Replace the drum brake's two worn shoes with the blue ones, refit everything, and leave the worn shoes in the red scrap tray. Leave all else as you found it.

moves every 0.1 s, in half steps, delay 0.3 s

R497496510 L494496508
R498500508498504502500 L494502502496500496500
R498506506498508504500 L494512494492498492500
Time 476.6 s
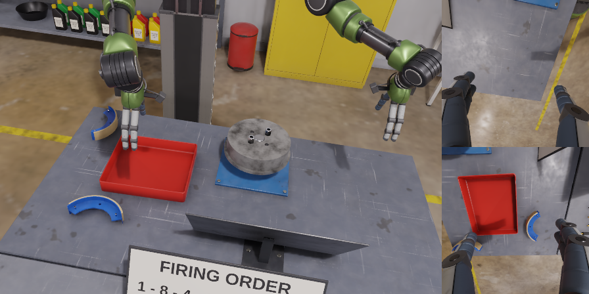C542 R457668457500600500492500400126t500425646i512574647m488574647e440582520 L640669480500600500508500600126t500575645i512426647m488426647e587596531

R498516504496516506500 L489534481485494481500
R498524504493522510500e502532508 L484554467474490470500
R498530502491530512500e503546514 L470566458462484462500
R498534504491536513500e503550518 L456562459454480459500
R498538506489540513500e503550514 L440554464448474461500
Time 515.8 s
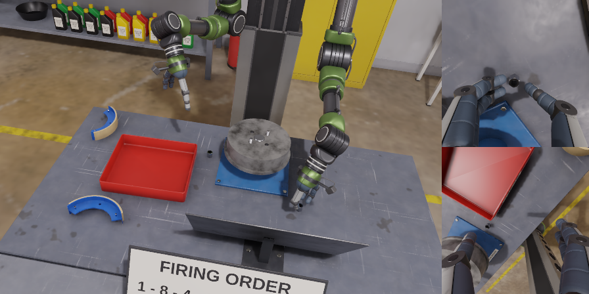C542 R480689528502600498445503584126t500425645i512574646m488575647e523654609 L584729449500600500430500429030t500524646i512477646m488477647e611653545

R548500495487456494500 L497372507502500502500t500527500i500473500m500473500
R548498495487458496500 L489380522509504507500t500527500i500472500m500472500
R548500497485458496500 L479392539518506514500t500521500i500480501m500478500
R548500497486458498500 L472422559525510521500t500514499i500485499m500485499
R548500497485458496500 L466450570528512526500t500507499
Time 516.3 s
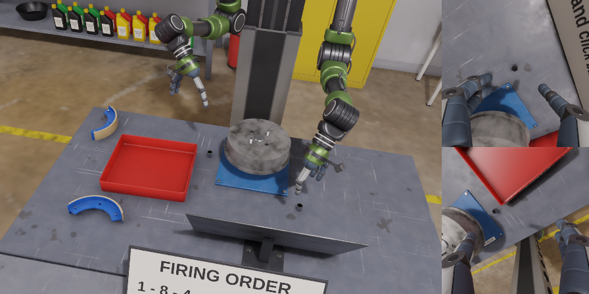C542 R490689527508599491424512564126t500425645i512574646m488575647e523653610 L584708449500600500430500429076t500548646i512454647m488454647e612654547

R548498495484458498500 L463478576531512530500
R548498495484458498500 L461492576531512530500i500499500
R548500495482458499500 L461504576531512532500
R548500497482458501500 L462516574529512530500
R548500497482458501500 L469544563524510525500
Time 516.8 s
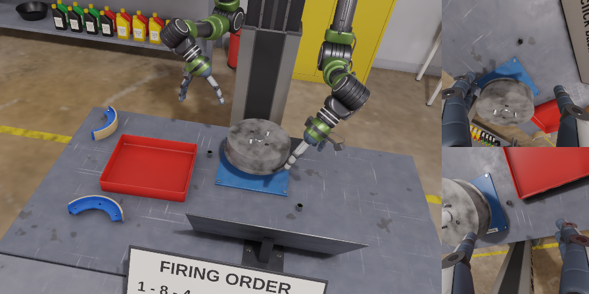C542 R501689525514597483407519532126t500425645i512574646m488575647e522653612 L577689461485598517425500434126t500575645i512426646m488426647e612654547

R550500497482458501500 L478572546517506518500
R550500495482460501500 L488592526510504511500
R548500495480460503500 L494596513
R548498495480460503500 L493582509
R548498497480460503500 L494564511
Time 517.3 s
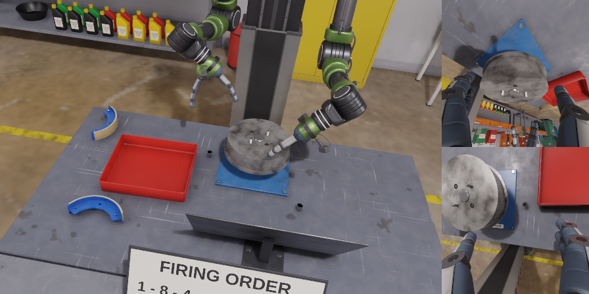C542 R511689524520595476402521502126t500425645i512574646m488575647e519653614 L570693475470589535421498439126t500575645i512426647m488425647e613655551

R548500497478460503500 L494538511
R548502497479460505500
R548506497479462505500
R546516495479462505500 L500500502
R540542496481466505500
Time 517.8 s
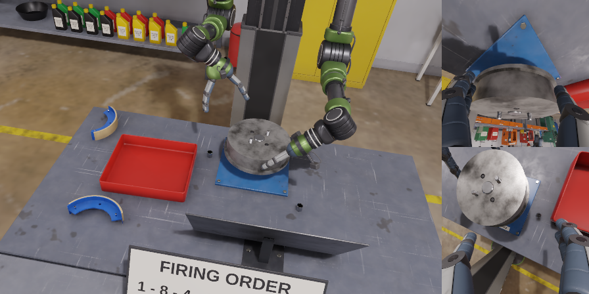C542 R522689522526591469407516467126t500425645i512574646m488575647e515653616 L568712478468586539420497440126t500575645i512426647m488426647e613655552

R534566497482472505500
R522586499488484504500
R512594500
R508584497
R509568493
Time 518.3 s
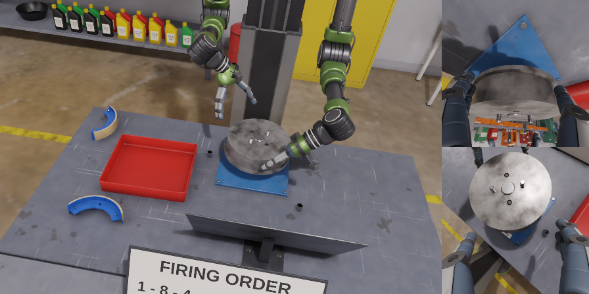C542 R532695520532587463418505442126t500425645i512574646m488575647e510653616 L568712479468586538420497440126t500575645i512426647m488426647e613655553

R512540486 L495498509
R516518484 L488498516
R517504481 L483500523
R519500481 L481500525
R519498479 L481500525m500501500
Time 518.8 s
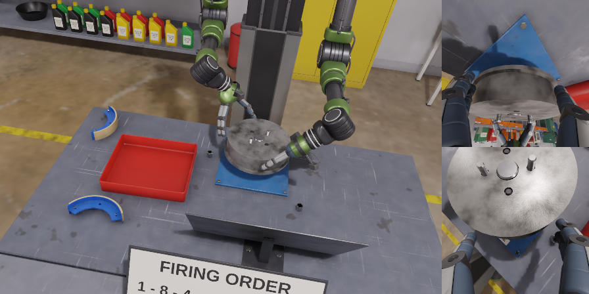C542 R534711519532587462420503440126t500425645i512574646m488575647e509654615 L568712479468587538420497440126t500575645i512426647m488426647e613655553

R519498479i500496502 L480498527t500498501
R516496484i500492504 L483500525t500496502m500507502
Rt500505503i500488506 Lt500493503m500510504
Rt500507504i500484507 Lt500491504m500514506
Rt500509504i500481508 Lt500490505m500516507
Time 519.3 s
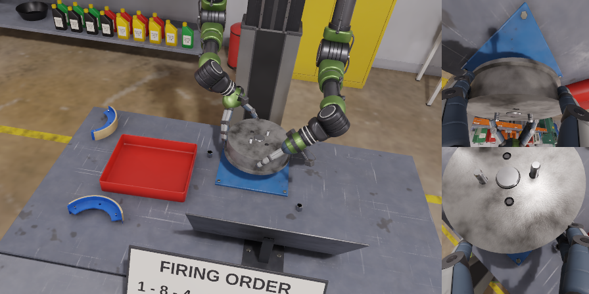C542 R537713515532587462420503440126t500422644i512581643m488575647e507655611 L565712481468587537420496439126t500579643i512426647m488420644e613656556

Rt500510505i500479509 L492500517t500489505m500518508
Rt500511505i500477509 Lt500488506m500520509
R508496487t500512505i500475510 L491500520t500486506m500522509
R512496484t500514505i500473510 L487500522t500485506m500524509
R513496480t500515506i500470511 L486502526t500484506m500526509
R515496478t500516506i500468511 L484502529t500483506m500528510
R517494477t500517506i500465511 L482502531t500483506m500531510
Rt500518507i500463512 Lt500482507m500533511
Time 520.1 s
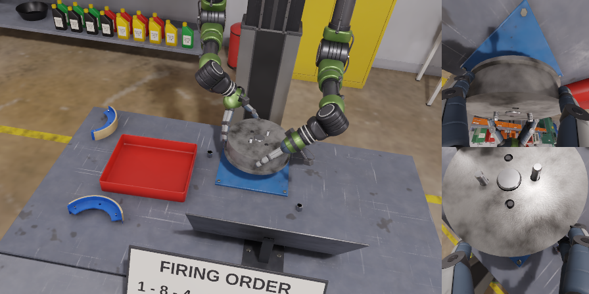C542 R538713515532587463420504440126t500420643i512585641m488575647e507655611 L564712482468587537421496439126t500580643i512426647m488416642e613656557

Rt500519507i500460512 Lt500481507m500535511
R515494476i500458512 Lt500480507m500538511
Rt500520508i500455512 Lt500479508m500540511
Rt500521508i500453512 Lt500478508m500542511
R515492478t500523508i500451512 L484500531t500477508m500544511
R515482478t500524509i500449512 L484490529t500475508m500546511
R515470478t500525509i500446512 L484480529t500474509m500547511
R513456478t500526509i500444511 L484468529t500473509m500549511
R513440480t500526509i500444511 L486458528t500472509m500551511
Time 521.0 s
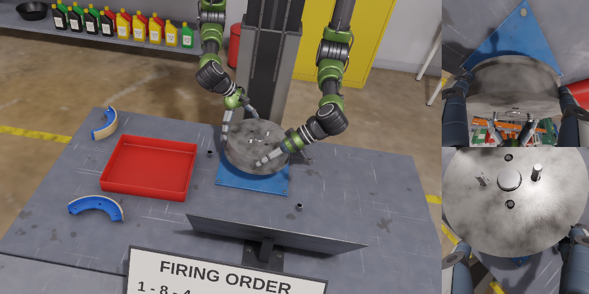C542 R538713515532587463420504440126t500420643i512585641m488575647e507655611 L564712482468587537421496439126t500580643i512426647m488416642e613656557

R513432480t500528509i500444511 L486450528m500553511
R513432480t500529509 L486448528t500471509m500555510
R511428480t500530509 L486442526t500470509
R511424478t500531509 L485438524t500469509
R511418478t500532509 L485432522t500468510m500555510
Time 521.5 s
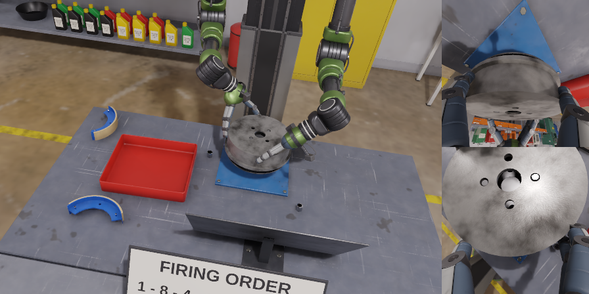C542 R538708515532588463420504440126t500420643i512584642m488575647e507655612 L564707482468587537421497439126t500580643i512426647m488417642e613656558

R511416478t500532509 L485428522t500467510
R511420480t500533509 L485432522t500466510
R511430480t500534509 L487440524
R512448482t500535509 L487460524t500465509
hold
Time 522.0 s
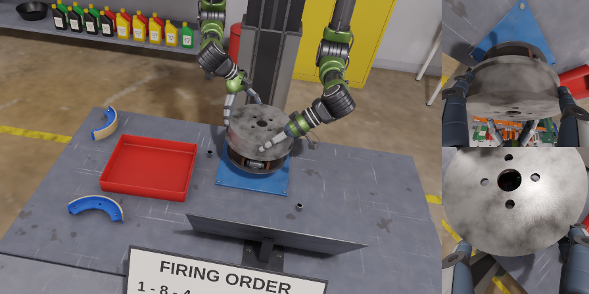C542 R538697515532588464420504440126t500421644i512584642m488575647e507655611 L564696482468587537421497439126t500579644i512426647m488417642e613656557

Rt500536509
Rt500537509 Lt500465509
Rt500538509 Lt500465509
Lt500465509
R523482478 L499492522t500464509
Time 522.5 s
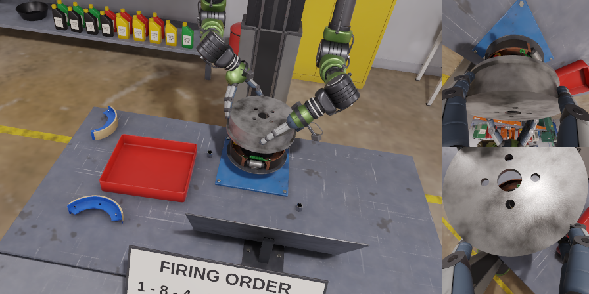C542 R538688515532588464420504440126t500421644i512584642m488575647e507655610 L564688482467587537421496439126t500578644i512426647m488417642e613656556

R547482473494498499500t500537509 L523492519502502502500
R574482467 L549492515
R594482464494496499500 L568494512504500501500
R604482463 L581494512t500463509
R608480462494496499500 L585496512504500501500
R610480462 L585496512
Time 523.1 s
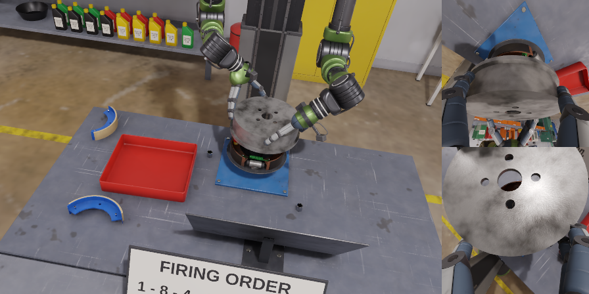C542 R543688514532588465421504439126t500422644i512585641m488575647e505655609 L569687481467587536422496438126t500578644i512426647m488417643e614656557

R608478462493496497500 L583496512504500499500
R607478460 L580496510
R607478460493496497500 L580496510504500499500
R609478460 L580498510
R610480462 L581500512
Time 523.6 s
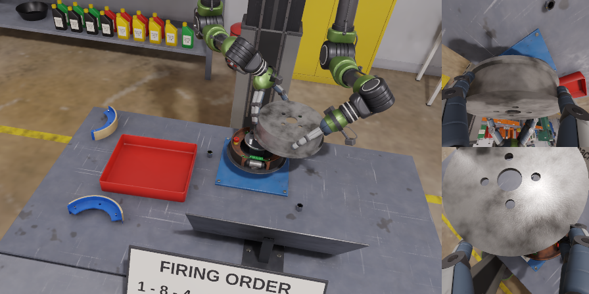C542 R560689511532588465422504437126t500422644i512584642m488575647e503657600 L587688479465587535423495436126t500578644i512426647m488417642e617656555

R610486462493498497500 L578506511504502499500
R608494462493496497500 L577514513504502499500
R603504461 L573526514504500499500
R599514461 L567536514
R596524464493498497500 L561548515
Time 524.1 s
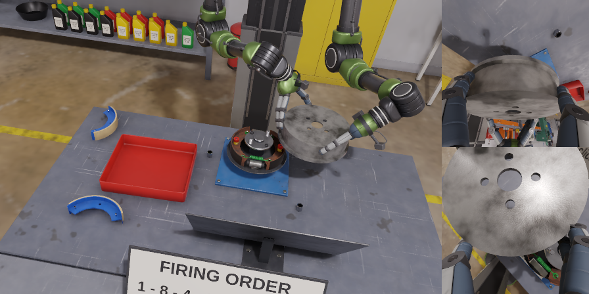C542 R582690507533588466424504435126t500422644i512585641m488575647e507657588 L610688475465587534425495434126t500578644i512426647m488417642e622655551

R592530464 L557556516
R586536463 L549562517
R580542464 L541566518504502501500
R568546466493498497500 L529572520
R556552468 L518578524
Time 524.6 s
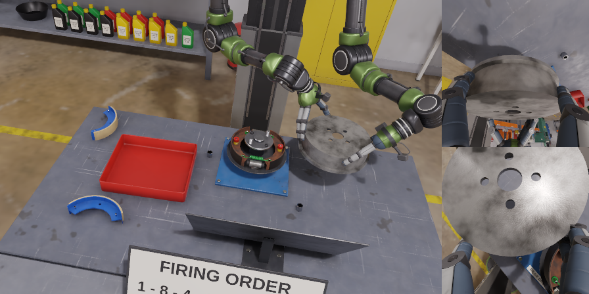C542 R600698504534588467425504434126t500422644i512584642m488575647e514657579 L628697472464587533426495433126t500578644i512426647m488417643e627653546

R544554469 L502582526
R534556471 L490582528
R526550472 L482578529
R522544472 L478574531
R522532471 L476562532
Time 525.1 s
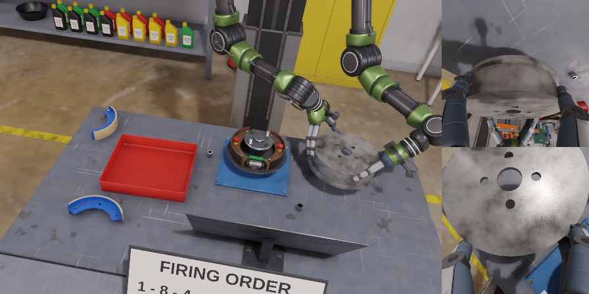C542 R610715502534588467426504433126t500422644i512584642m488575647e521655573 L639713471464587533427495432126t500578644i512426647m488417642e632651541

R522518471 L476550532506504501500
R522506471 L476538530
R522496469 L476528530
R522492471 L474518530
L474516532
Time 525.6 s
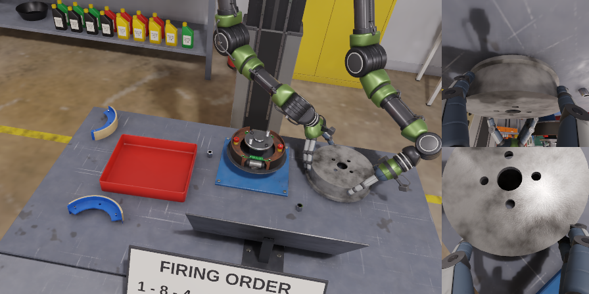C542 R611729502534588468426504433126t500422644i512584642m488575647e523654570 L639727471464588532427495432126t500578644i512426647m488417643e634649538

hold
hold
R510490482 L487514520
R497490496 L499514506
R485490510 L509514495
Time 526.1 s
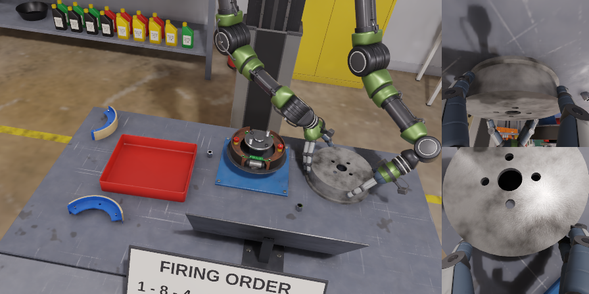C542 R611731502535588467426504433126t500422644i512585641m488575647e524654569 L640730471464588532427495432126t500578644i512426647m488417642e636647535

R477486520 L518508485t500465508
R479462519 L516478486
R484434516t500524504 L511446490t500478504
R493416509t500512502i500466503 L504426497t500491501m500530502
R499416504t500501500i500476502 L498426502t500501500m500520502
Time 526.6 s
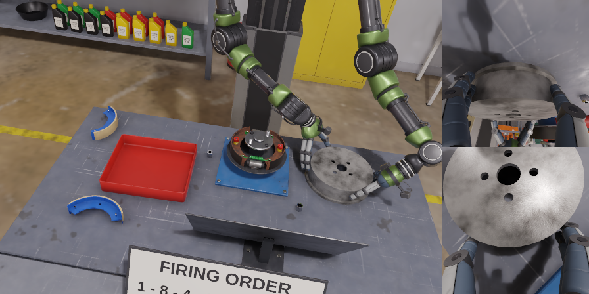C542 R608731504535587466426503433123t500434649i512573647m488575647e521655573 L642731468464587534426496433120t500565649i512426647m488430648e640643528

R502438502t500492499i500484501 L495446505t500509498m500512501
Rt500479496i500521498 Lt500519496m500486499
Rt500477494i500535495 Lt500522494m500468495
R500496500t500481494i500532493 Lt500518495m500468494
Ri500519494 Lt500511496m500479494
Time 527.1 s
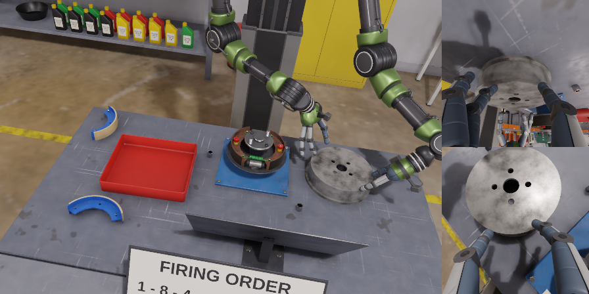C542 R606718506535587465426503433088t500450652i512535653m488575647e516656578 L645720466464587535425496433089t500550652i512426647m488463654e639645531

Lm500490496
hold
L497496505t500501500
R497496505 L497494505
Ri500501500
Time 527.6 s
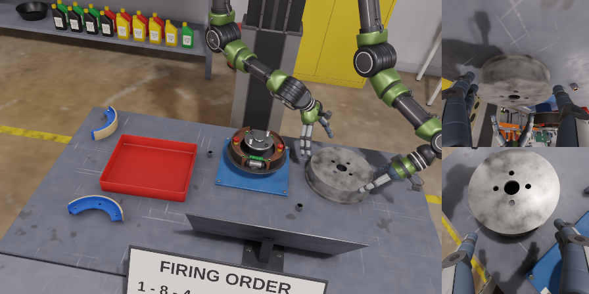C542 R606717506535587465426503433126t500426646i512572647m488575647e516656578 L645719466464586536426497433126t500574646i512426647m488428647e639645531

hold
hold
hold
hold
hold
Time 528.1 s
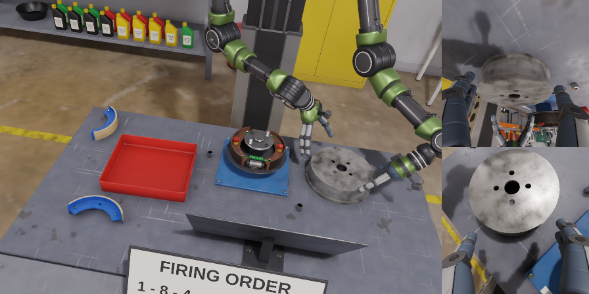C542 R606716506535587465426503433126t500425646i512574647m488575647e516656578 L644718466464586536426497433126t500575646i512426647m488426646e638645531

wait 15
R478480501499492504500t500504500i500496500m500495500 L487474508490516503500t500496500i500504500m500504500
R456460500497482510500t500512500i500488500m500487500 L473446512481532507500t500488500i500512500m500512500
R425434499496470517500t500512500i500489500 L458412520465550507500i500512500m500512500
R405418498495462523500t500511499i500490499m500490499 L445390526453556507500t500489500i500511500m500511500
R390410496494456527500t500511500i500490500m500489500 L436388534433554500500t500489500i500511500m500511500
R382412497494454529500t500511500i500489500m500488500 L431398538421546495500t500489500i500511500m500511500
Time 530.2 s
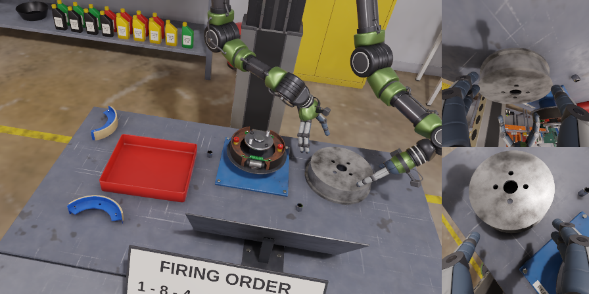C542 R603714506535587466429501430121t500430646i512569647m488568647e515657579 L643715467465587534421492439121t500570646i512432647m488432647e637646533

R372424496485458524500t500512500i500488500m500488500 L427420543413548488500t500490500i500511500m500511500
R362438498472464516500t500511497i500489499m500489497 L427440543415554482500t500490499i500511498m500511497
R354456499457466512500t500511493i500489494m500488492 L427458541419562473500t500489496i500511494m500512493
R349468502445466512500t500513487i500488489m500487486 L429470537426568464500t500489491i500512488m500513487
R347476502437458523500t500513487i500487486m500488487 L434476534433572457500t500487485i500512486m500512487
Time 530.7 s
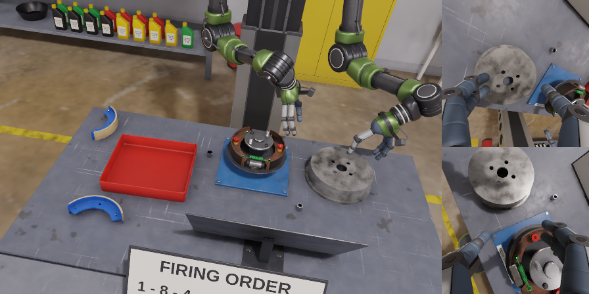C542 R581696505529591471454486412085t500449646i512551647m488550647e512657580 L631694472475597500405475481086t500553646i512449647m488450647e625655553

R349480502433450536500t500512491i500489490m500489492 L440480531438574452500t500488488i500511490m500511491
R361482500439442551500t500510495i500490494m500490496 L446484528444576450500t500489492i500510495m500510496
R375482500447438564500t500509498i500491498m500490499 L451486525452576448500t500490497i500510498m500509498
R387482498462434574500t500511499i500488499m500489499 L458488520460578445500t500490499i500512499m500511499
R394484497476434582500t500505500i500495500m500495500 L462488518466578444500t500495500i500505500m500505500
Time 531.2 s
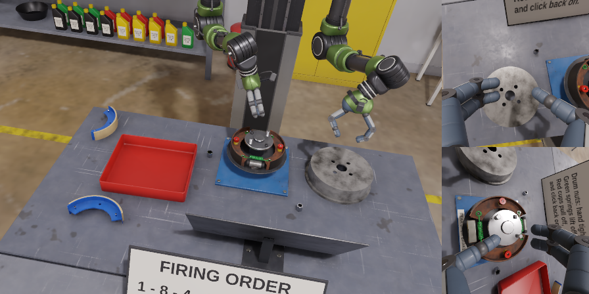C542 R546688504530577443489443418042t500470631i512530632m488529631e503657599 L615687479490588453410512542044t500532631i512470632m488471631e615657576

R396484495494434586500t500505500i500495500m500496500 L464490517472580444500t500495500i500505500m500505500
R398484495507436588500t500502499i500498499m500498500 L466492517477578443500t500499500i500501500m500500501
R404482494520434584500t500511494i500492496m500492496 L468494515481578440500t500493497i500506498m500505498
R416486494530434581500t500503499i500497499m500498499 L470494515485578440500t500497500i500502500m500502500
R443492494540430567500t500509495i500492497m500493497 L472496514487578439500t500493497i500505498m500506498
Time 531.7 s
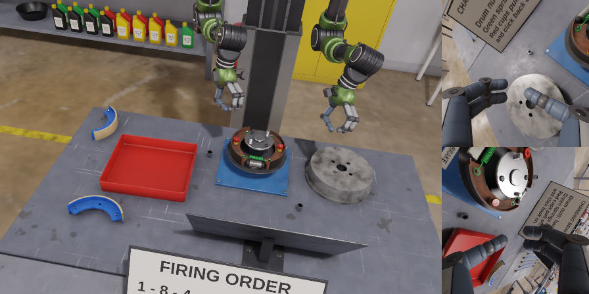C542 R524685503520576438552438441022t500480629i512520631m488518630e502655608 L607684482491576436453553571024t500522630i512481631m488481631e615656588

R471498494549426556500t500495503i500502502m500503502 L471494512491578439500t500500502i500499501m500500501
R507506493554422539500 L471496512493578438500t500501501
R537512493556420524500t500494504 L471496510495578438500
R560520495554418512500 L471498510499580439500
R570528496549416505500 L469498513503580441500m500499500
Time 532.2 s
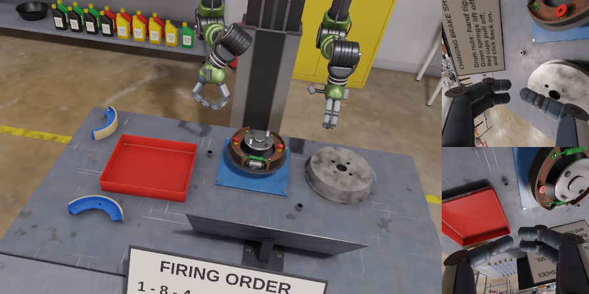C542 R508684502500594466598492479010t500486627i512514629m488514629e504657598 L600683485485574435532566568014t500516629i512485630m488485630e619656590

R572544497535410501500 L468500513510580442500
R569558500518406497500 L464502513516580441500
R559576503505410495500 L462504514522582444500
R551586505501418494500 L458506514531582447500
R543584504499432494500 L453510513538582454500
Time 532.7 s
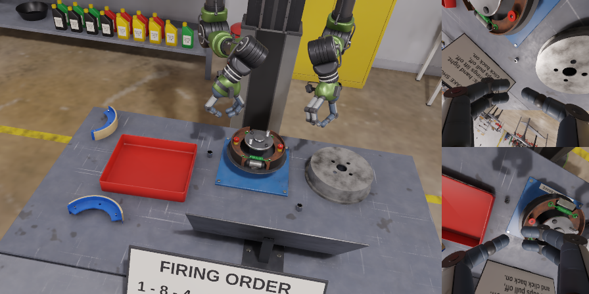C542 R521690501502600502592498540017t500482629i512516630m488516630e508657585 L593683487484583446587538532017t500517629i512484631m488484631e623656587

R535570503497448494500 L451512511545580459500
R521546503497468496500 L449520511552580468500
R510522503 L449528513555580474500
L452540515544586481500
L456552515527592490500
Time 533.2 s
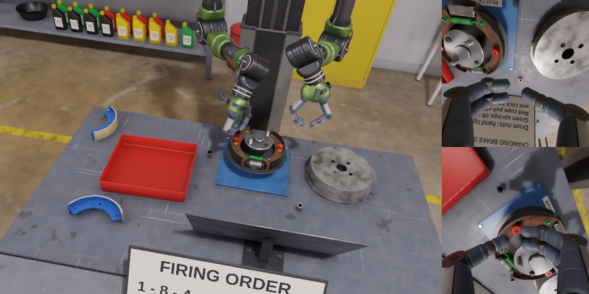C542 R531707502502600505558495581017t500482629i512516630m488516630e506657591 L584686490492597477597502478017t500517629i512484631m488484631e619657576

L460568516512598498500
L462578518505598503500
L466576517501588506500
L471564512499572506500
L481542509499548506500
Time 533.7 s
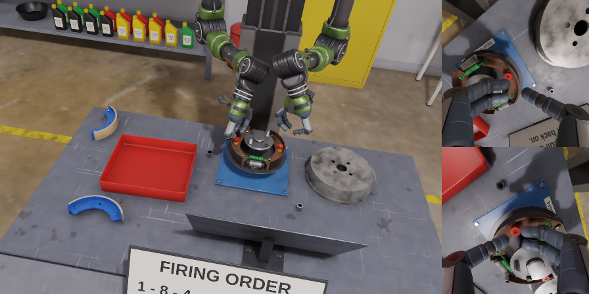C542 R531708502503600505555495583017t500482629i512516630m488516630e505657593 L574697493499600505563504422017t500517629i512484631m488484631e615657571

L489524506499526504500
hold
hold
hold
hold
